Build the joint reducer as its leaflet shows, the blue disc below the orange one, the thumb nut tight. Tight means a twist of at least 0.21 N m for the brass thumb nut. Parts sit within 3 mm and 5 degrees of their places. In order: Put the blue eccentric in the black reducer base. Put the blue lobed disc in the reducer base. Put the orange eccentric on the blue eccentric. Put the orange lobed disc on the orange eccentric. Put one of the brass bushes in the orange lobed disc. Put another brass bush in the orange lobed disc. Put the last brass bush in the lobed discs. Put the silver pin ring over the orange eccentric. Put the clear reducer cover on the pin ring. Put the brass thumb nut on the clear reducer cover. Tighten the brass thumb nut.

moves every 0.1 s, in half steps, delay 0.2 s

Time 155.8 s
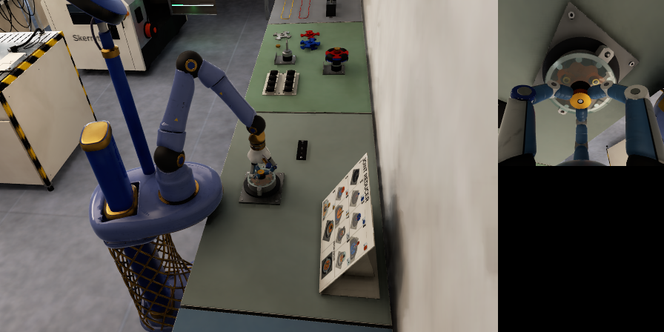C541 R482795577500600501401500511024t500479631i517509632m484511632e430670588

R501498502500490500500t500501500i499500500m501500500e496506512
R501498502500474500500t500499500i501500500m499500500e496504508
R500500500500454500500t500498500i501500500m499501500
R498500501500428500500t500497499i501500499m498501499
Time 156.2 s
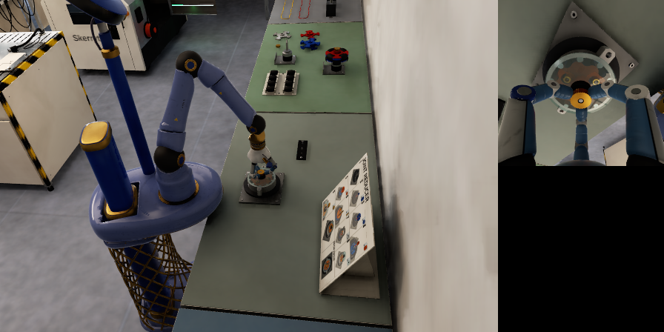C541 R482795578500600501400500502027t500478632i519510633m483511633e429671589

R499500498500406500500t500497499i502501499m498502499
R500500500500392500500t500495500i505503499m494503500
R500498500499388498500t500497501i506503499
R500498500501386497500t500498502i504502501
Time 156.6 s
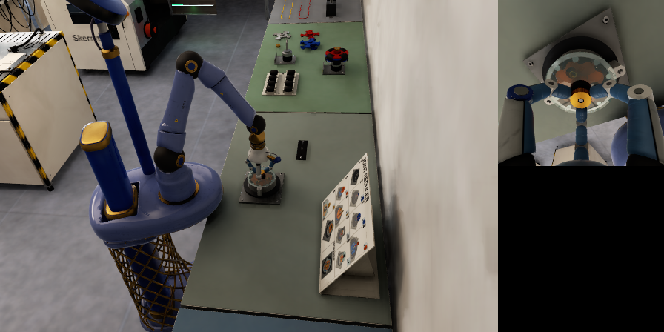C541 R482795578499600500418500442033t500475631i521512632m480513632e431669584

R499498498502384499500t500499501
R499500498500384500500i500500501m499500500
R499500498500386500500i499500500
R500498500500386500500
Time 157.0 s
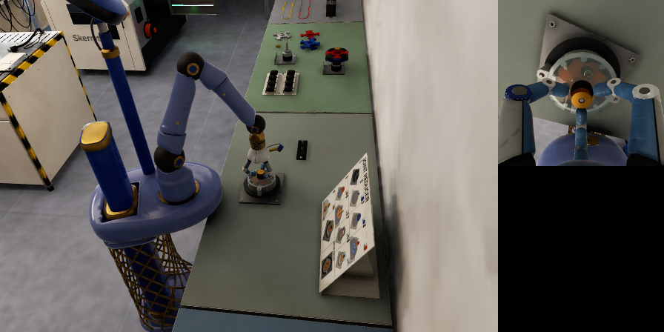C541 R482795578500600500489500401040t500472632i525514633m476514633e433667577

R500498500502384499500
R500500500502386499500
R499500498500386500500
R500500500499384498500
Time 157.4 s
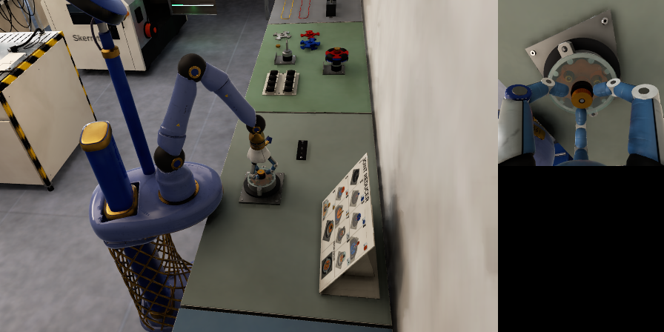C541 R482795578500600501566501425040t500472632i524514633m476514633e435666571

R500500500500384500500
R501500497500386500500
R502500499500386500500
R500498500500384500500
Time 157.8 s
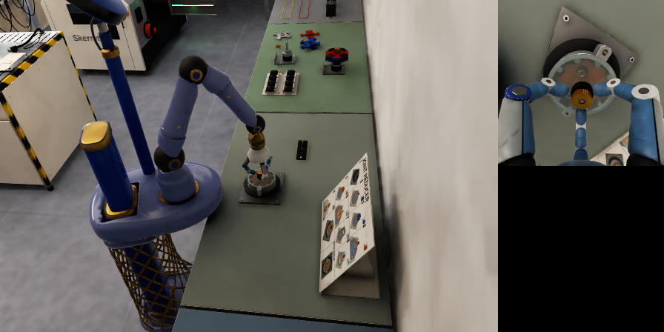C541 R482795577500600500600500500040t500472632i524514633m476514633e437665566

R500498500500384500500
R500500500500386500500
R500500500500386500500
R500500500500386500500
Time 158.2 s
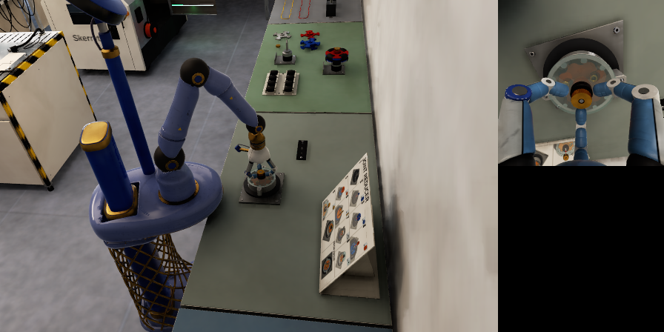C541 R482795578500600500567500575040t500472632i524514633m476514633e438665561

R500500500500386500500
R500500500500384500500
R500500500500384500500
R500500500500384500500
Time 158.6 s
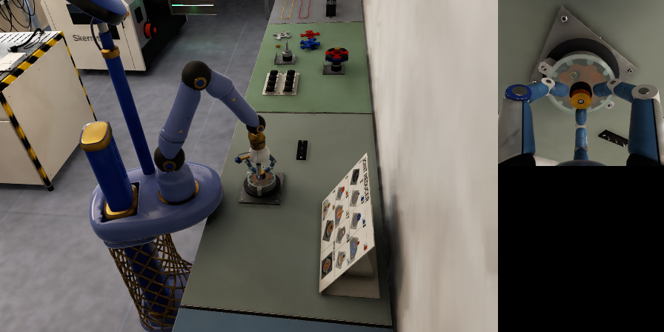C541 R482795578500600500489500599040t500472632i524514633m476514633e440665556

R502500499500386500500
R500500500500386500500
R500500500500386500500
R500500500500384500500
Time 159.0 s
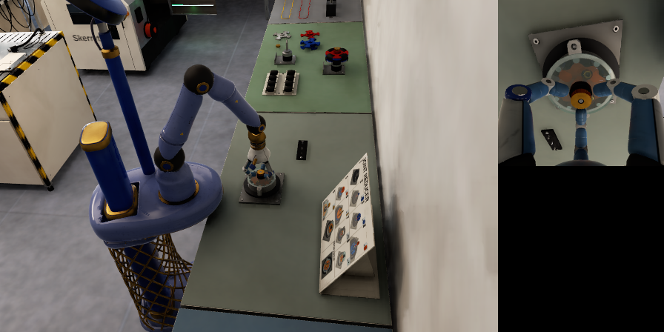C541 R482795578500600500419500558040t500472632i524514633m476514633e442666550

R500498500502386499500
R497500499502386499500
R497500499500388500500
R500500500500404500500e520516453
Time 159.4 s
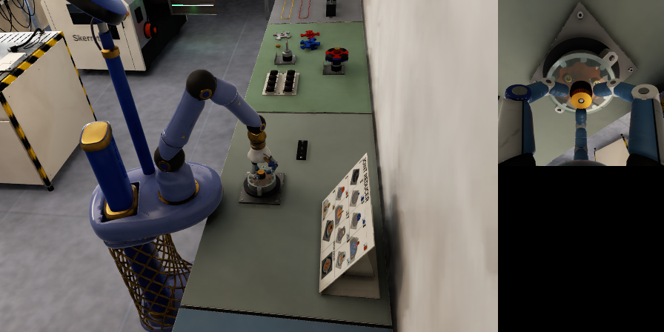C541 R482795578500600501402500478040t500472632i524514633m476514633e445668544

R500500500500428500500e525522443
R502500499500460500500
hold
hold
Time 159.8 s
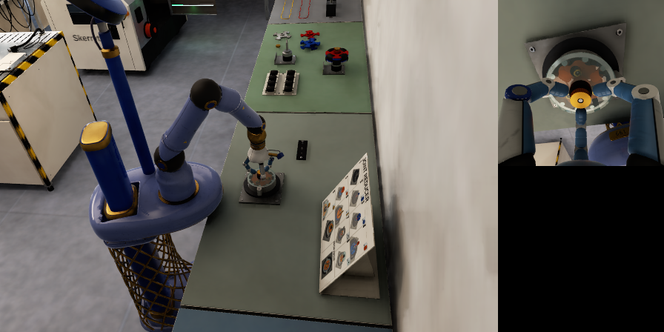C541 R482795578500600500428500431040t500472632i524514633m476514633e449671535

hold
R497500499t500503500i497499500m502499500e499502492
R497498499500504500500t500509500i492496500m507496500e500504487
R495498498500506500500t500501500i498499499m502499499e500502487
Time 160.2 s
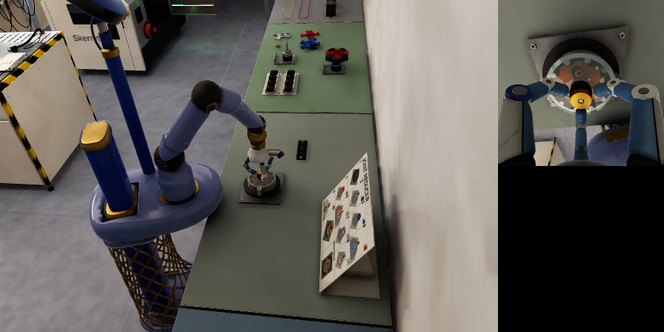C541 R482795578500600500428500430039t500472632i524514633m476514633e449672534

R496498499500506500500t500506497i491494494m510494495e499502492
R497500499500510500500t500511493i485491488m516491489
R498500501500518500500t500517490i480488484m521488484
R498498501500536500500i482490487m516491488
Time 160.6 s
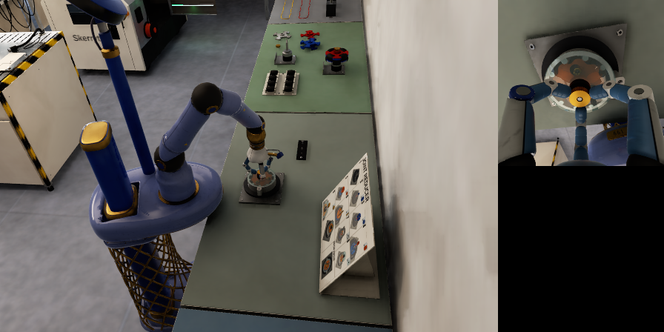C541 R481794578500600500425500434025t500477631i517510630m484509629e449672533

R499498503500556500500
R499498503500582500500m514490488
R501498502500602500500m514489488
R501498502500612500500
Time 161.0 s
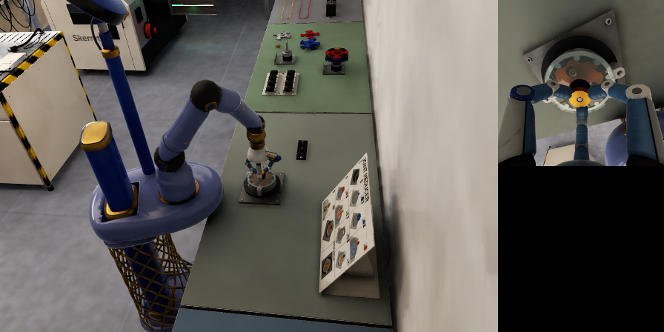C541 R481794578499600500405499468024t500478631i518509630m486510629e447670537

R501498502500614500500
R503498501499614498500
R503498501499614498500
R503498501500614500500
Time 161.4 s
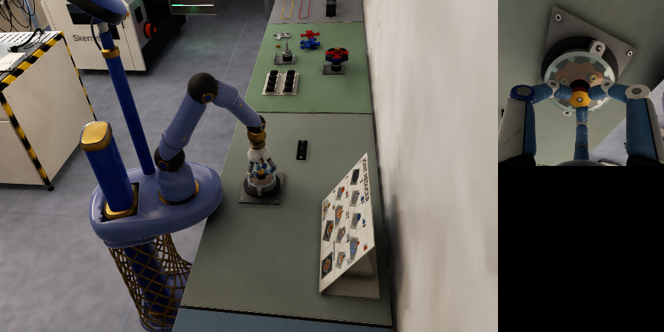C541 R482795578499600500412499548024t500478631i518509630m485510630e445668544

R504498501500614500500
R504498499500614500500
R504498499500614500500
R503498497500614500500
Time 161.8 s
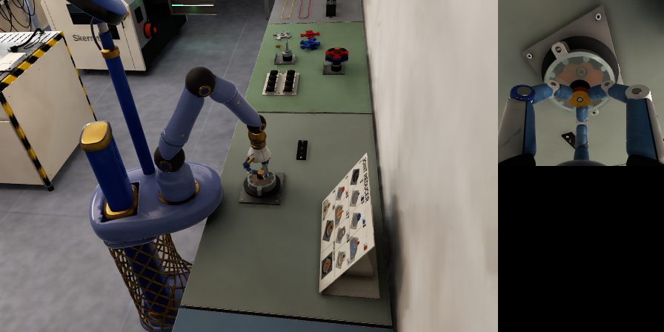C541 R482795578499600501477499597024t500478631i518509630m485510630e443666550

R503498497500614500500
R502498495500612500500i480492486m514488487
R501498496498612501500
R501498496498614501500
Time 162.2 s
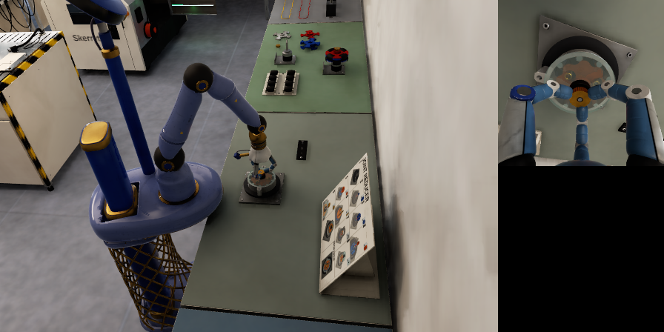C541 R483795578500600501556499583024t500478631i518509630m486510630e441666555

R501498496500614500500
R498498494500614500500
R498498494500614500500
R496498495499612503500
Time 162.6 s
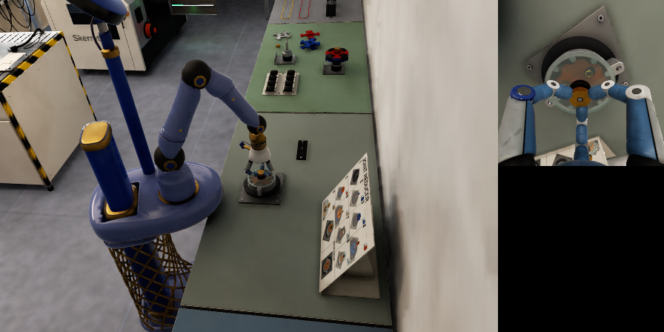C541 R483795577500600501599500514024t500478631i518510630m485510630e439665560

R497498497501614502500
R495498498501614502500
R495498498501614502500m514487487
R495498498499614503500
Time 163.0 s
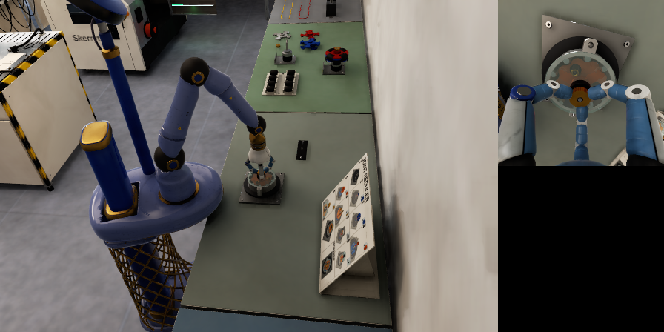C541 R482795577500600501577501436024t500478631i518509630m485510630e437665565

R494498500499614503500
R494498500500612500500
R494498500500610500500
R494498502501598502500
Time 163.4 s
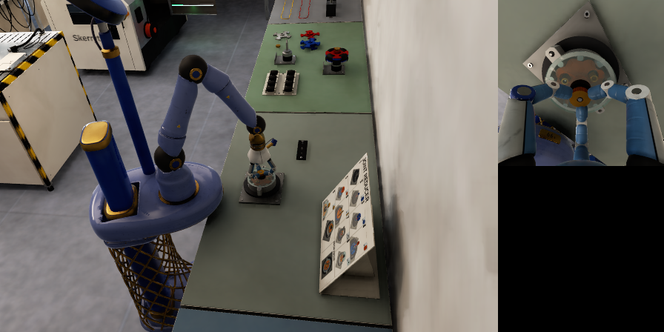C541 R482795577500600501505501400024t500478631i518509630m485510630e435665570

R496498501501586502500
R496498501501566502500
R496498501500546500500i479494486m512485487
R496498501500524500500
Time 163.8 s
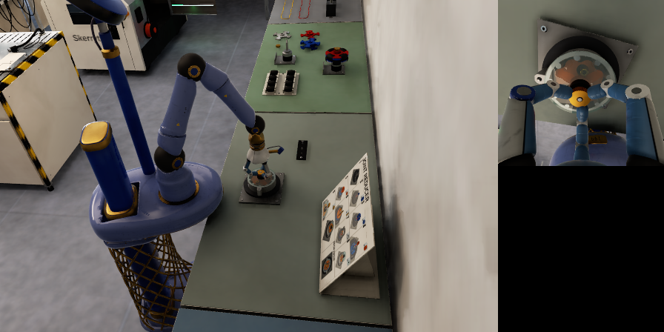C541 R482795577500600501450501413024t500478631i518508630m486511630e434666573

hold
hold
R498498501501512502500
R498498501501522502500i478495485m511484487
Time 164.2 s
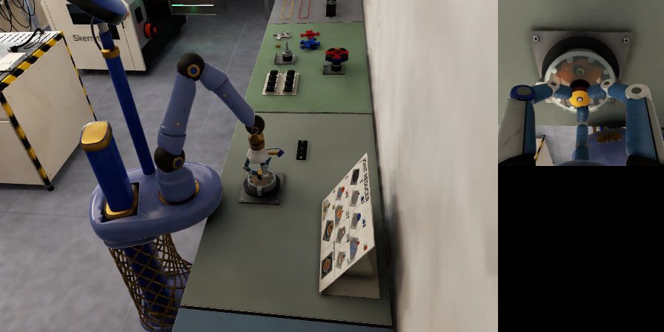C541 R482795577500600500438500422024t500478631i519508630m486511630e433666575

R498498501500528500500
R498498501500530500500
R498498501500530500500i477497485m511482486
R498498501500526500500
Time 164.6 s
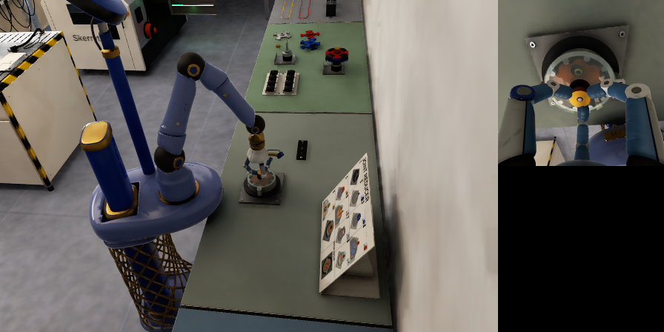C541 R482795577500600500425500434025t500478631i519507630m487512630e433666576

R498498501502518499500
Ri476499484m509479486
hold
R498498501500502500500
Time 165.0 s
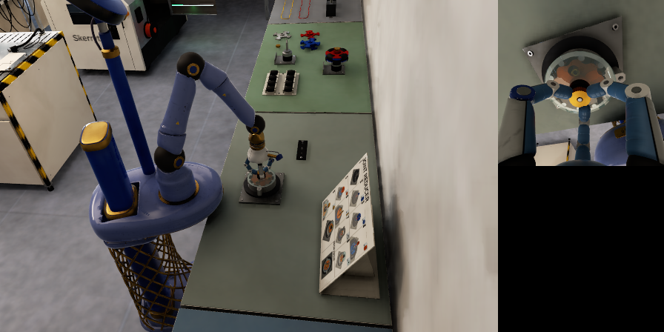C541 R482795577500600501418500443025t500478632i519507630m487514630e433667577

Rt500512493i483495489m509484489
Rt500504498i494498497m503495497
R498496501t500499500i501499500m499500500
R498492501t500499500i502499500m499501500
R498490501t500498500i502500500m498501500
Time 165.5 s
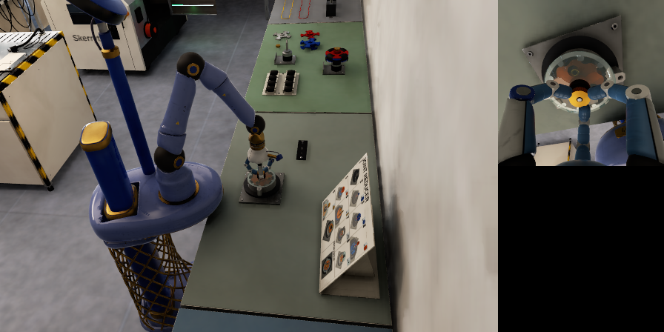C541 R482795577500600500417500444025t500477632i518509630m488513630e433666577

R500480500t500498499i502501499m497502500
R500468500t500495499i505503500m493503501
R499452498t500493500i507506501m489503502
R499440498m489502502
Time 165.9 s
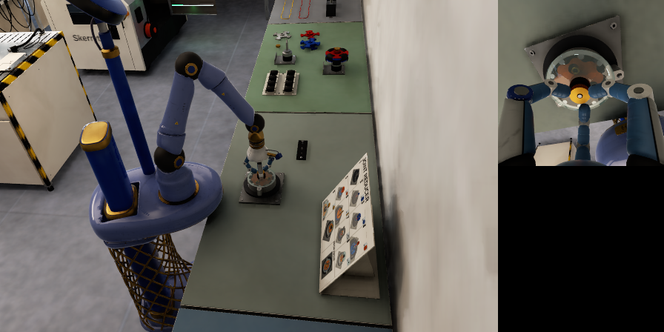C541 R481791577500600501417500444030t500474632i521509630m485515630e429665575

R500436500t500497501m492500502
R500440500i502502501
R500452500
R499468498i501501501m499500500
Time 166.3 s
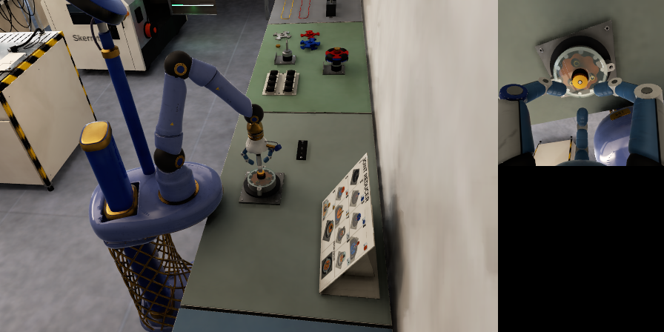C541 R481779577500600501417501444046t500468632i527515632m474516632e421660568

R500484500m499500500
hold
hold
hold
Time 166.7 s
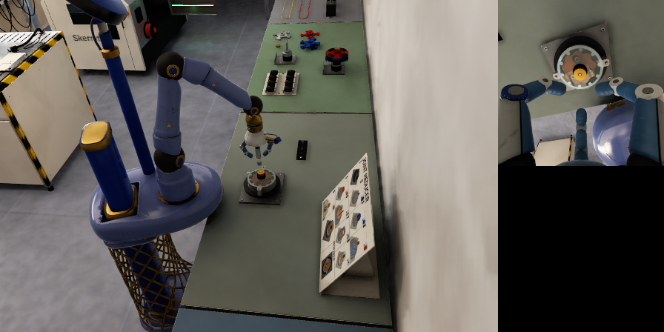C541 R481773577500600501417500444048t500468633i528515633m473516633e419659565

hold
hold
hold
hold
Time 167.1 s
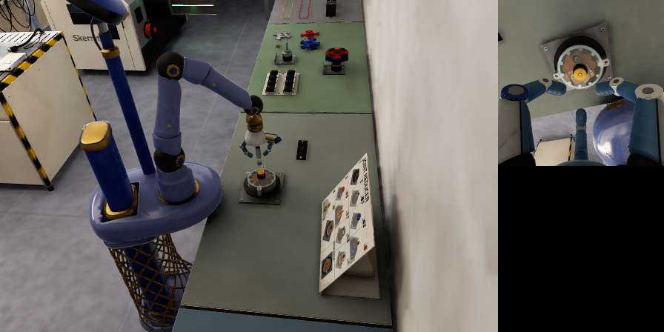C541 R481773577500600501417500444048t500468633i528515633m473516633e419659565

hold
hold
hold
hold
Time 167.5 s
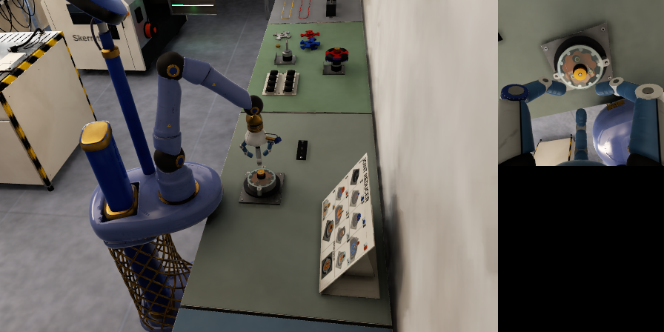C541 R481773577500600501417500444048t500468633i528515633m473516633e419659565

done
